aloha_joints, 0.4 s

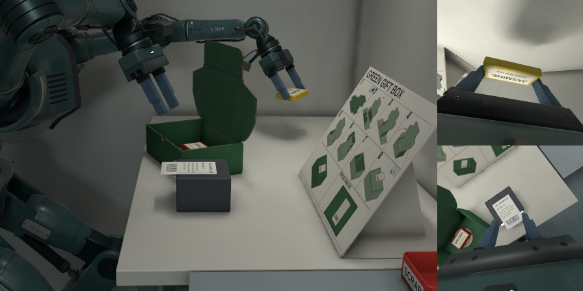R joints 142 48 -111 132 -83 87 -83, 382 -200 209, 47 -18 -87, -34 -94 1, 50. L joints 99 35 -96 50 -73 60 -19, 712 268 140, 50 -30 -81, 52 85 1, 99. Torso joints 249. Base. Camera 454 -1334 487, 3 95 -30, 100 -2 2
[1.728, 0.603, -1.674, 0.867, -1.279, 1.046, -0.330, 0.90, 2.470, 0.844, -1.946, 2.306, -1.444, 1.522, -1.444, 0.46, 0.249, 0.000, 0.000, 0.000]

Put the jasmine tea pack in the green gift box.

[1.727, 0.602, -1.673, 0.863, -1.278, 1.048, -0.332, 0.87, 2.470, 0.843, -1.945, 2.305, -1.444, 1.522, -1.443, 0.46, 0.249, -0.015, -0.067, 0.181]
